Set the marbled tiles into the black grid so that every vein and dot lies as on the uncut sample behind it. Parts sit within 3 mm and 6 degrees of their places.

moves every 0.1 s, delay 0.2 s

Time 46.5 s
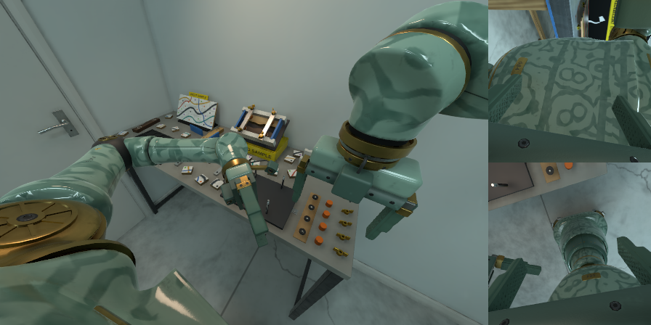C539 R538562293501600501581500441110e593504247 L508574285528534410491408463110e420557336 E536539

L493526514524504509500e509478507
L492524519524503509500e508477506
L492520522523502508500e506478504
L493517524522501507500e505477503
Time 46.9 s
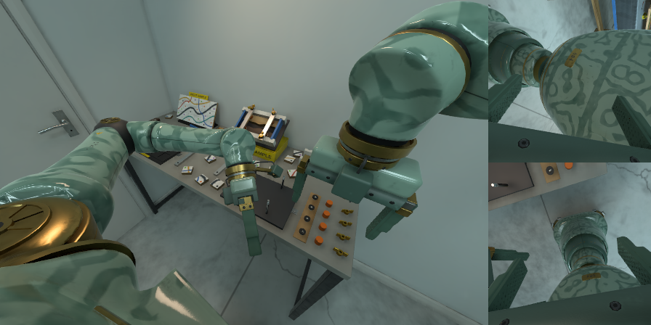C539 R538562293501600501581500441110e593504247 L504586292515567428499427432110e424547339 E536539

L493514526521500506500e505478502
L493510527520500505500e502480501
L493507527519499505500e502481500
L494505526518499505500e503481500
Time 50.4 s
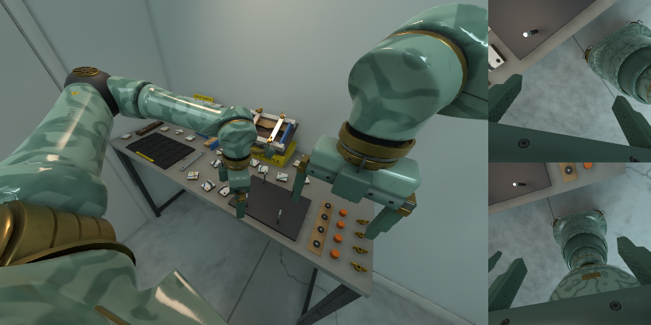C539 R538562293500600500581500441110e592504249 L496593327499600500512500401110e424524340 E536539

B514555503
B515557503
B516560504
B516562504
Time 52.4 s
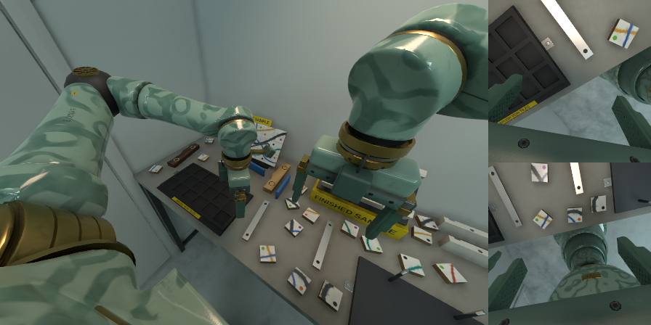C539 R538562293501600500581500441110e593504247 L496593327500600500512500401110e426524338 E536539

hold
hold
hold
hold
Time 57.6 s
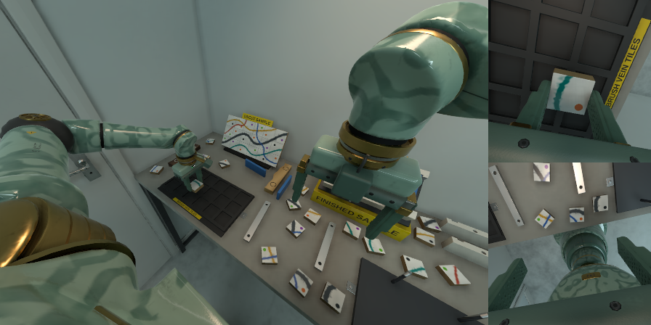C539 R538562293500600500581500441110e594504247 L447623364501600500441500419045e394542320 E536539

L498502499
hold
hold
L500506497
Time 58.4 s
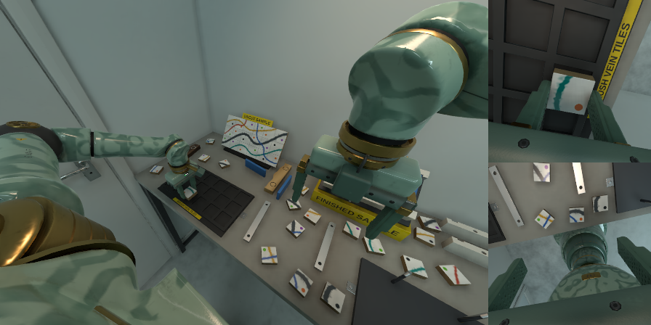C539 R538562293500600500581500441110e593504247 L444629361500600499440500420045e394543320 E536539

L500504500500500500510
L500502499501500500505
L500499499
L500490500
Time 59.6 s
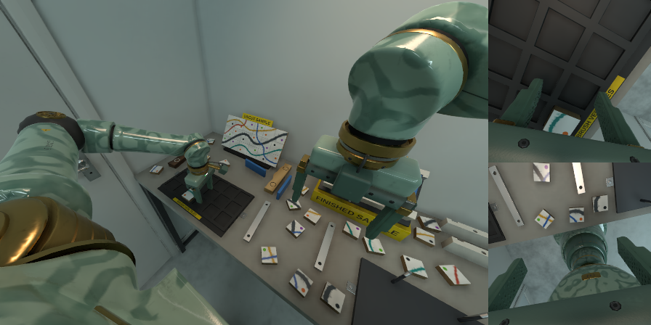C539 R538562293500600500581500441110e593504247 L469623353499600500469500405064e406541330 E536539

L561499478500477499500
L561499478500477499500
L561499478499478499500
L560500478500478500500
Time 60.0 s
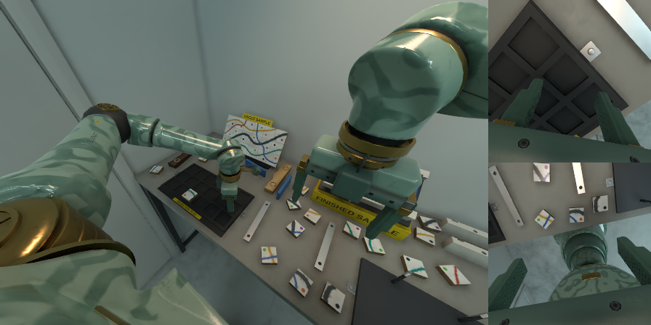C539 R538562293501600500581500441110e593504247 L496622343499600500503500400064e429542341 E536539

L561500478500477500500e560507506
L560501479500477499500
L559503479500478499500
L554504481500480499500
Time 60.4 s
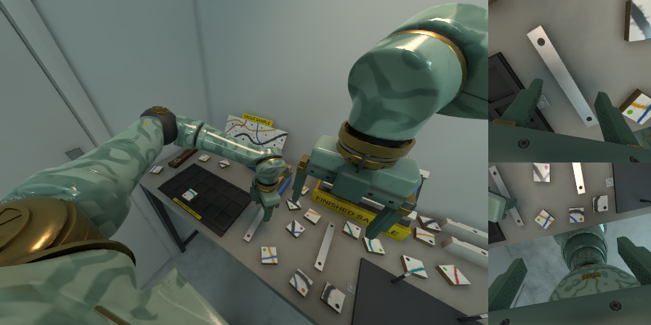C539 R538562293500600500581500441110e593504247 L523623334499600500536500407064e455546344 E536539

L546505483500483499500
L532507488500488500500
L519508494501493500500
L509505498501497499500
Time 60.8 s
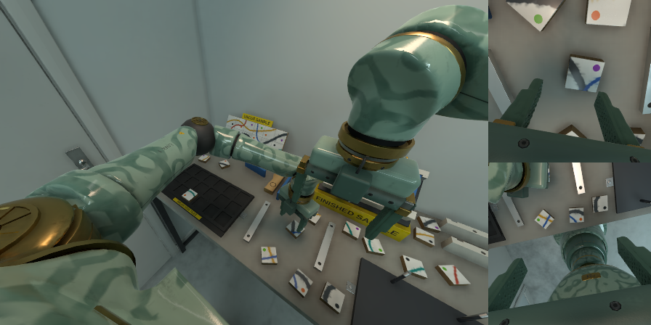C539 R538562293500600500581500441110e593504247 L542625326499600499559500419064e474551339 E536539

L502501500500499499500
hold
hold
hold
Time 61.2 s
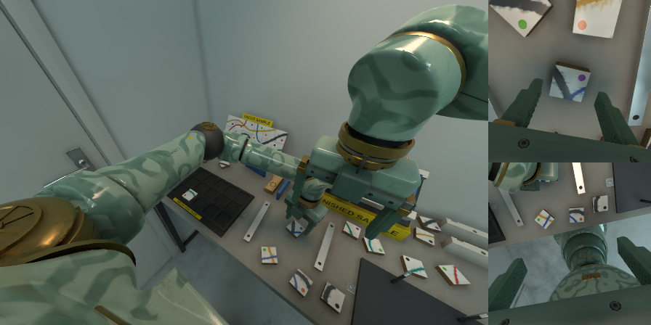C539 R538562293500600500581500441110e593504247 L545626326500600500561500421064e477552338 E536539

hold
L500507500
L500514500501501500500
L500514500
L499512499
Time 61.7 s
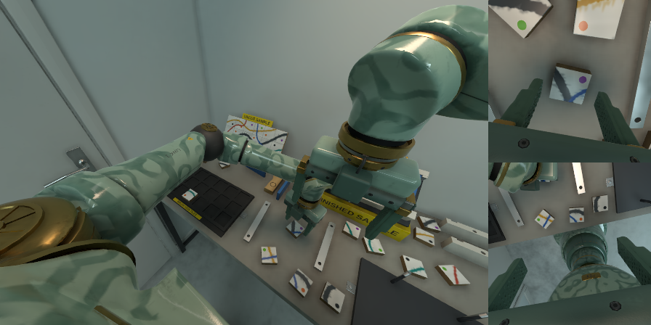C539 R538562293500600500581500441110e593504247 L545630326500600500561500420064e477554338 E536539

L499507499
L500503500500500499472
hold
hold
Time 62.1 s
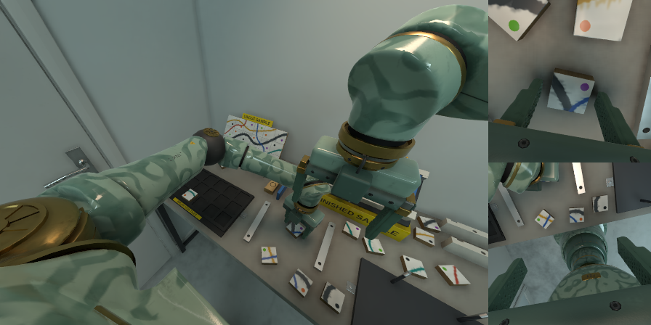C539 R538562293500600500581500441110e593504247 L545633326500600500560500420059e477556337 E536539

hold
L500498499500500500490
L499491499500500500490
L498483501500501500500
L488480505500507500500
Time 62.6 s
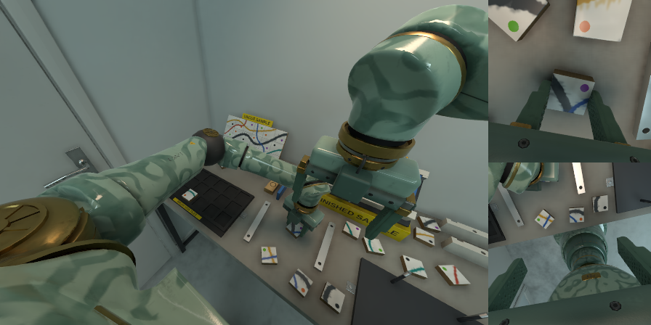C539 R538562293500600500581500441110e593504247 L545633326500600500560500420045e477556337 E536539

L476481510500513500500
L461484517500521500500
L449489523500527501500
L444493525500530501500
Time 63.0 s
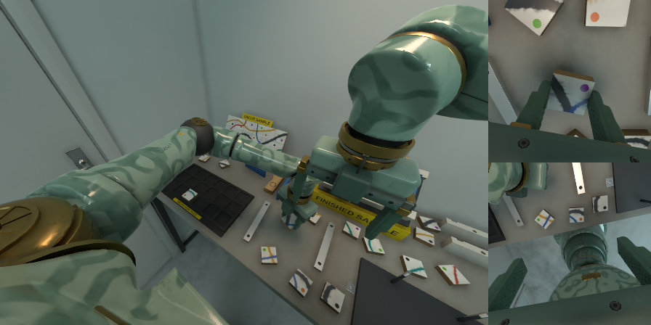C539 R538562293500600500581500441110e593504247 L535624330501600501543500410045e466549342 E536539

L444496525500531500500
L444498525500531500500
L443499525500530501500
L443500525500530501500
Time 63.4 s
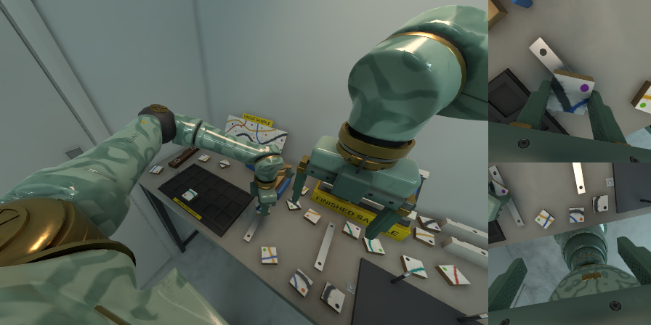C539 R538562293500600500581500441110e594504247 L513622340501600501504501400045e448544344 E536539

L445501524500530501500
L450504522500527500500
L457506519500523500500
L471508513500516501500
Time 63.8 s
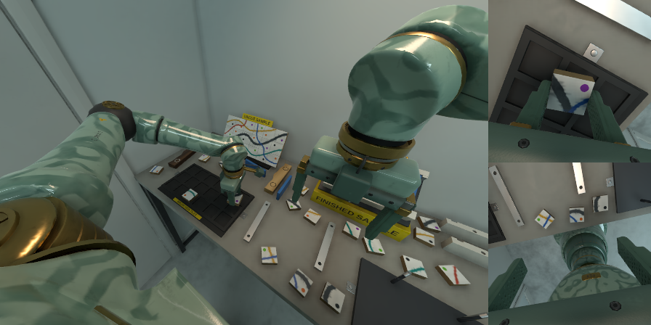C539 R538562293500600500581500441110e594504247 L486623352501600500456501410045e421540338 E536539

L484509507500510501500
L493505503
L498501501
hold
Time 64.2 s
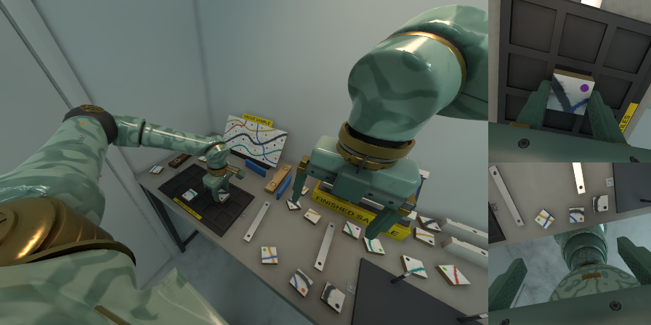C539 R538562293500600500581500441110e593504247 L478626356500600500441500419045e415541335 E536539

hold
L500505499500501500500
L500510499
L500512499
L500512499
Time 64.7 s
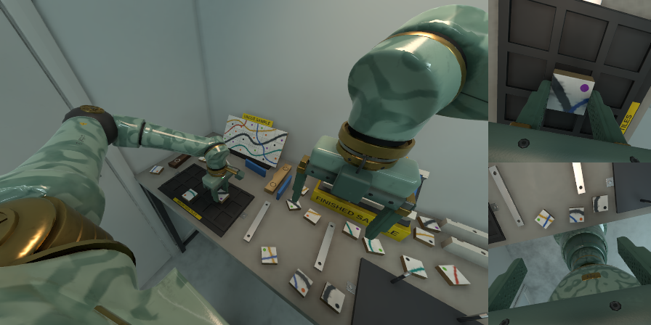C539 R538562293500600500581500441110e593504247 L478627356500600500440500420045e415541336 E536539

L500508499
L500504499500500500510
L500502500500500500505
hold
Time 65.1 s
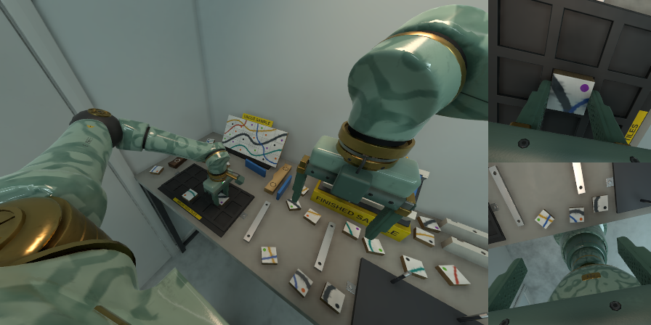C539 R538562293500600500581500441110e593504247 L478632356500600500440500420045e417543336 E536539

hold
L500498499
L500490499
L502481500500499500500
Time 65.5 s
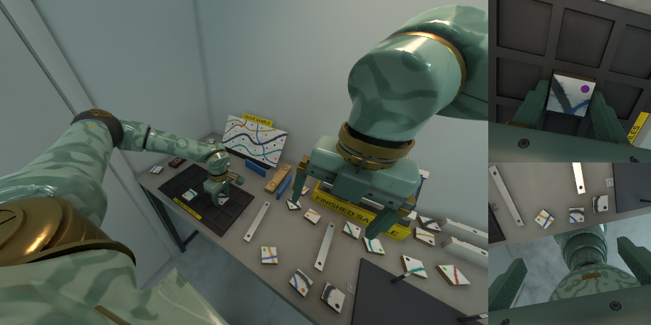C539 R538562293500600500581500441110e593504247 L478632356500600500440500420050e417543336 E536539

L511480499500490500500e506491503
L523482498500478500514
L537486498500466500500
L547490497500458500500
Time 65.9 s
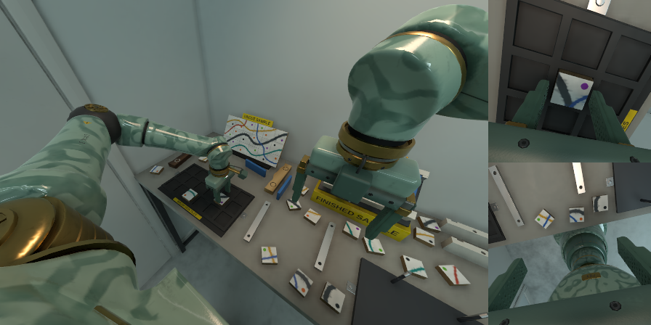C539 R538562293501600500581500441110e594504247 L481625356500600500450500414050e417541336 E536539

L550494496500454501500
L550495496500453500500
L551496496500453500500
L550497496500453500500
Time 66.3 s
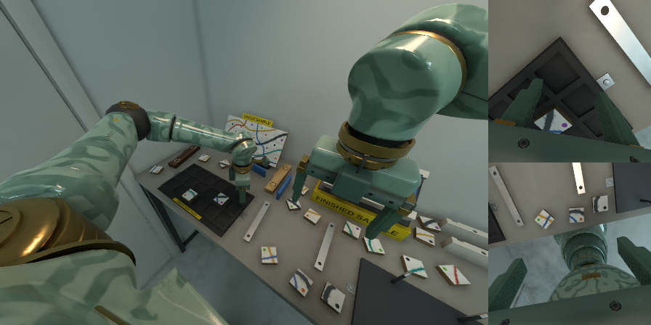C539 R538562293500600500581500441110e593504247 L504621355500600500520500402064e437542343 E536539

L550498496501453500500
L550499497501453500500
L550499496500453500500
L549500496500454500500
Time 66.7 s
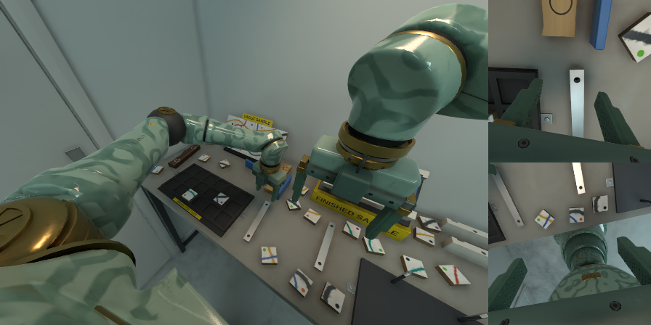C539 R538562293501600500581500441110e593504247 L527620353499600500580500440064e458546343 E536539

L545504497501459500500
L537509498501466500500
L523513499501477500500
L510515499501489500500
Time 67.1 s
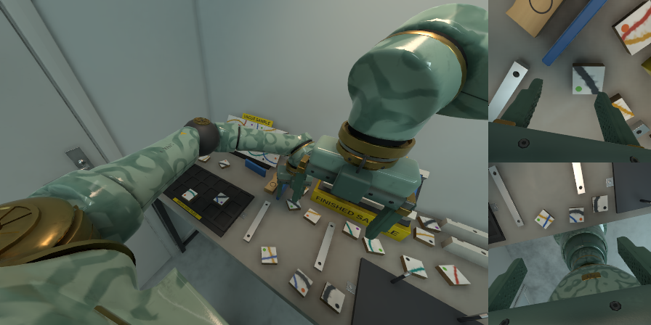C539 R538562293500600500581500441110e593504247 L546622352499600499600501499064e477552338 E536539

L503510500501496499500
hold
hold
hold
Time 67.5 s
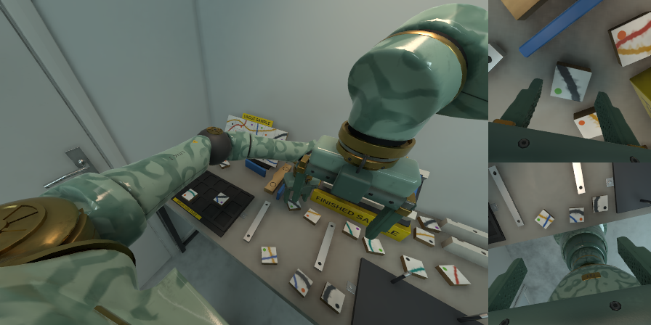C539 R538562293500600500581500441110e593504247 L549627351500600500600500509064e481555336 E536539

hold
hold
L499499501
hold
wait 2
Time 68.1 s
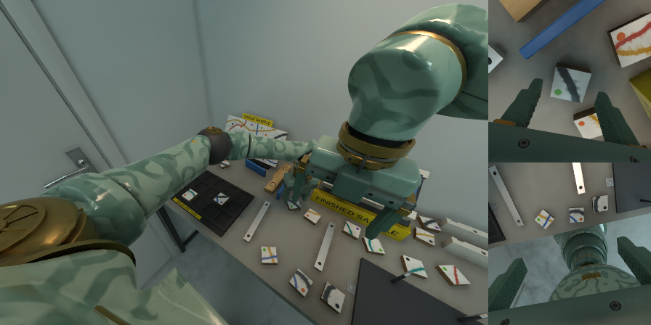C539 R538562293500600500581500441110e593504247 L549626352500600500600500509064e480555337 E536539

L501506499
L501513499
L500514499
L500512499
L500507500500500500500
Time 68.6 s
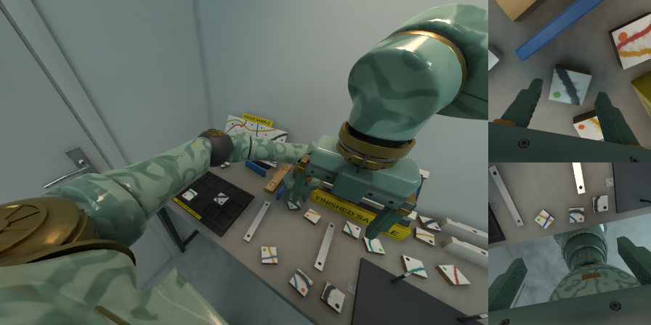C539 R538562293500600500581500441110e593504247 L549630352500600500600500509064e481557336 E536539

L499503500500500500472
hold
L500500499
hold
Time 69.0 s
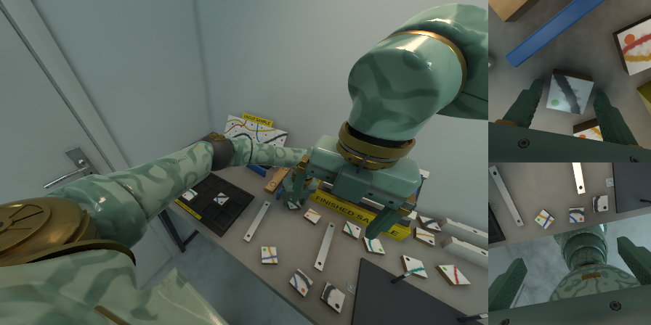C539 R538562293500600500581500441110e593504247 L549633352500600500600500509045e482558335 E536539

L500498499500500500490
L500491499500500500490
L499482500
L497473501500501500500
